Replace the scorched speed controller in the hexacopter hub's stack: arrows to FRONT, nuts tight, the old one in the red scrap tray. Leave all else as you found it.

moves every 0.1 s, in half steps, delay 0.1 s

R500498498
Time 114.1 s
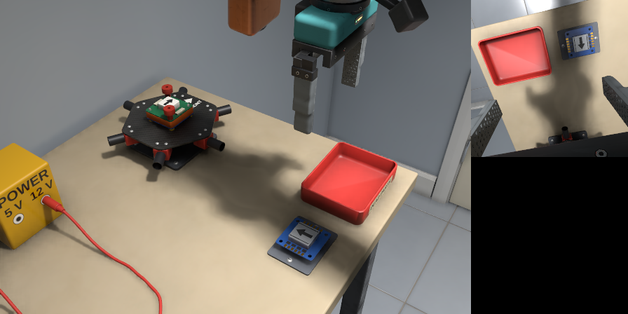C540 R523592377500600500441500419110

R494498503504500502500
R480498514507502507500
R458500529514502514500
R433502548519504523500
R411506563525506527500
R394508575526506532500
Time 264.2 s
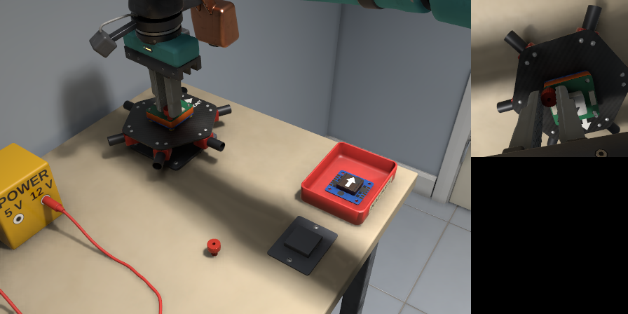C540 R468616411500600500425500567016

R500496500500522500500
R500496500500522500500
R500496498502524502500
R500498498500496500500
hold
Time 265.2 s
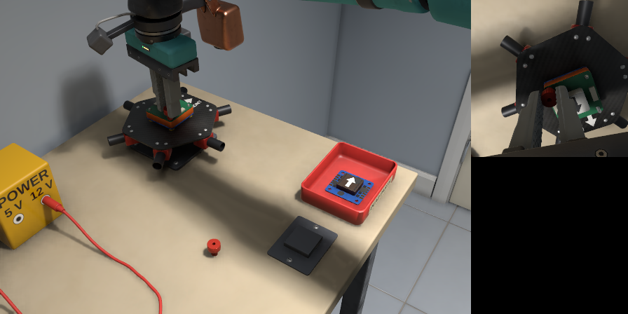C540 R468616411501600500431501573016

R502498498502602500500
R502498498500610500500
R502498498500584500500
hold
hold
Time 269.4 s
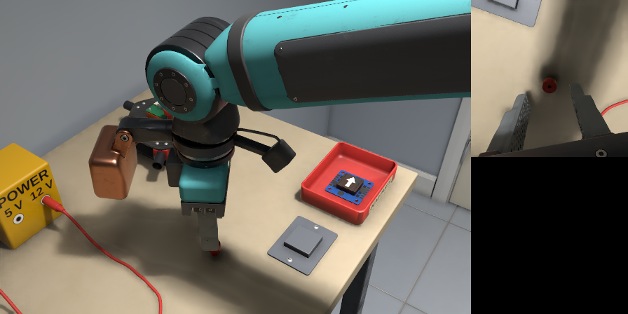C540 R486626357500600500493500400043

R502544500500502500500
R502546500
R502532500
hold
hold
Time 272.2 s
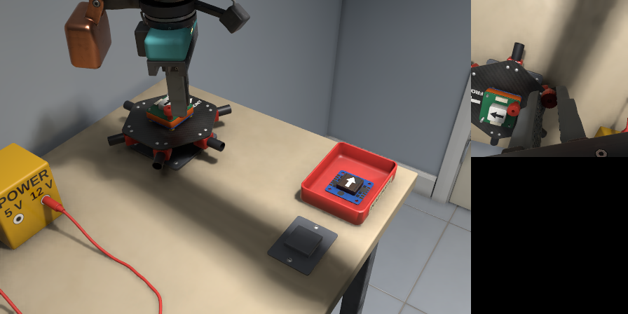C540 R473604400500600499493499400016

R460502642
R465518629
R470536609
R481548572
R489548539
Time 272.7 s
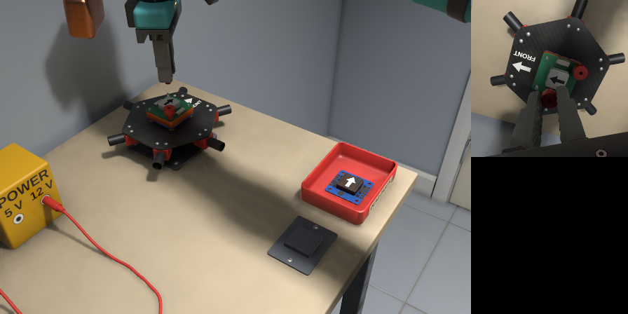C540 R466609424500600499493499400016

R496534514
hold
R500506498500498500500
hold
hold
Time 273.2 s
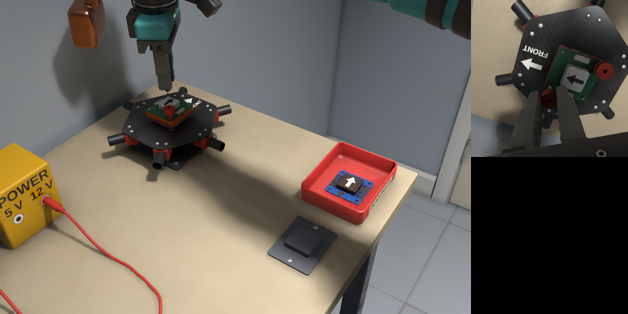C540 R466613426500600500494500400016

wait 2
R502500498
R502502498
R502506498
R500508498
R500512498
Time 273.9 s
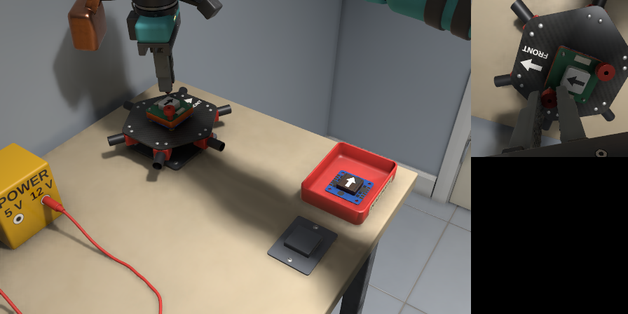C540 R466615426500600500494500400016

R500510498
hold
hold
hold
R500500498500546500500
R500500498500590500500
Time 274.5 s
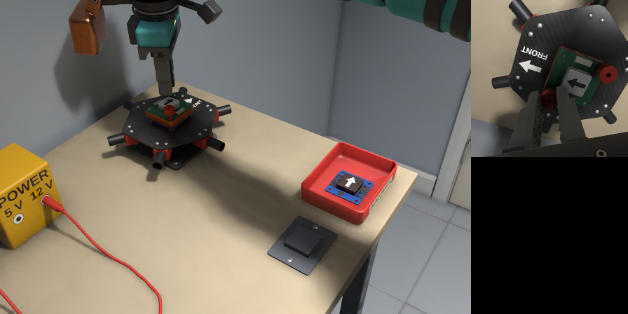C540 R466616426500600500494500400016

R500500498500628500500
R500500500502644500500
R502500500502650500500
R502500500502652500500
R502500500502652500500
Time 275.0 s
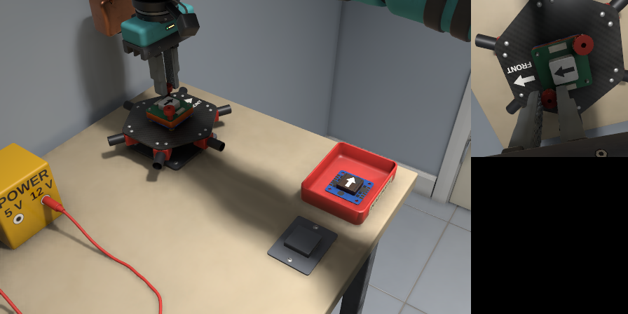C540 R466616426500600500423500437016

R502500500500652500500
R502500498500652498500
R502500498500652498500
R502500498500652498500
R502500498500652498500
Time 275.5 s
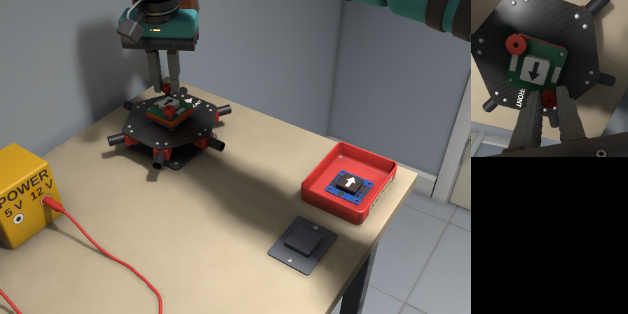C540 R466616426500600500405500530016

R502500498500654498500
R502500498500654498500
R502500498500654500500
R502500498500652500500
R502500498500652500500
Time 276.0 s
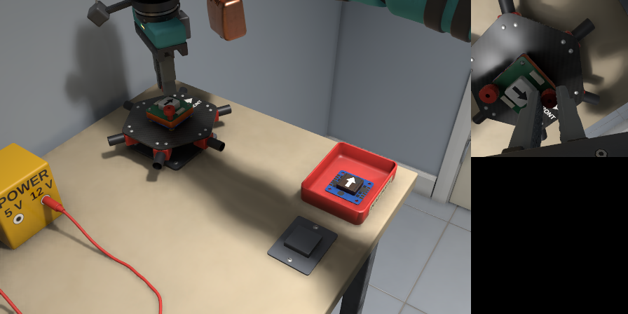C540 R466616426500600501475500597016

R502500498498644500500
R502500498498608500500
hold
R502500498500528500500
hold
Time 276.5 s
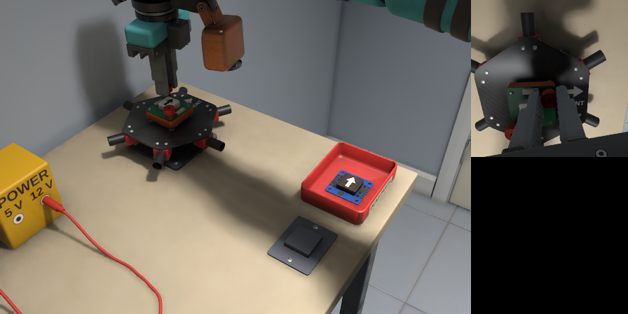C540 R466616426500600500547500588016

hold
hold
R500498498
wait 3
R502498498500498500510
R502498498500490500509
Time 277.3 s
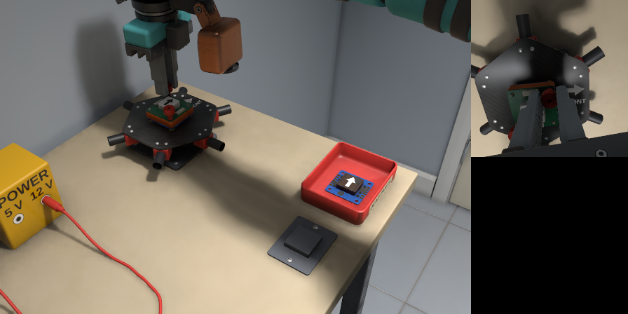C540 R466616426500600500549500587016

R502498500500450500500
R502496498500406500500
R502496498500370500500
R500496498500354500500
R500498498500346500500
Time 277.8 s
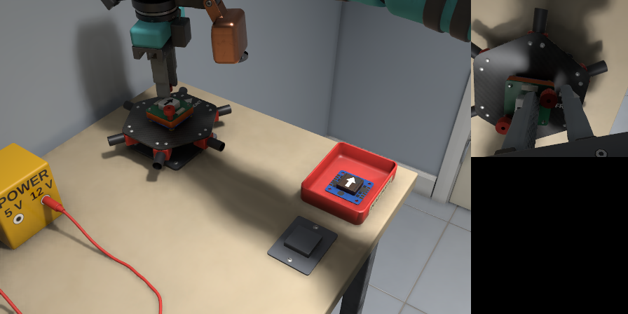C540 R466616426500600500505500600025

R500498498500344500500
R500498498500344500500
R500496498502344500500
R500496498502344500500
R502496498502344502500
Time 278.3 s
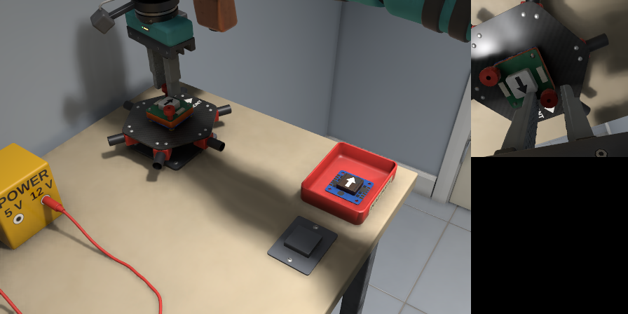C540 R466616426500600500417500556025

R502498498500344500500
R502498498500344500500
R500498498500344500500
R500496498500344502500
R500496498500344502500
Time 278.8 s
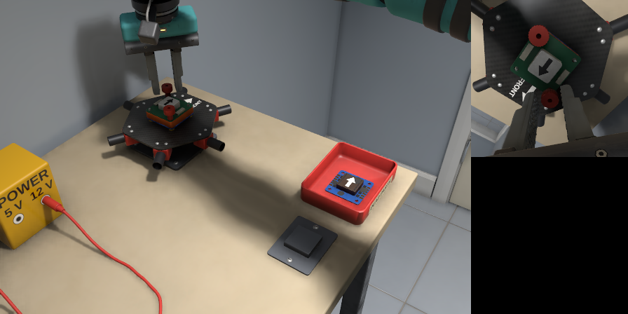C540 R466616426500600500409500458025

R502496498500344502500
R502498498500344500500
R502498498500344500500
R500498498500344500500
R500498498500342500500
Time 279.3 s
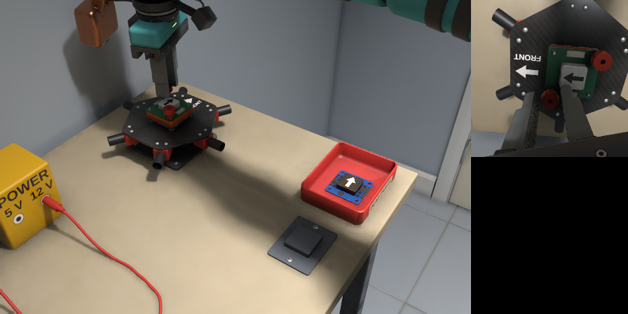C540 R466616426500600500490500401025

R500496498500342500500
R500496498500344500500
R502496498500344500500
R502498498500344500500
R502498498500344500500
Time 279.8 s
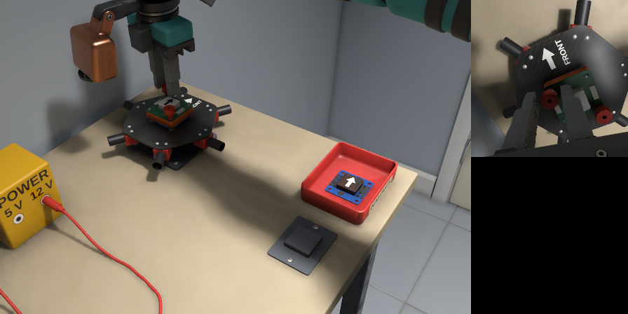C540 R466616426500600500580500441025

R500498498500344500500
R500496498500344498500
R500496498500350498500
R500496498500390498500
R500498498500434500500
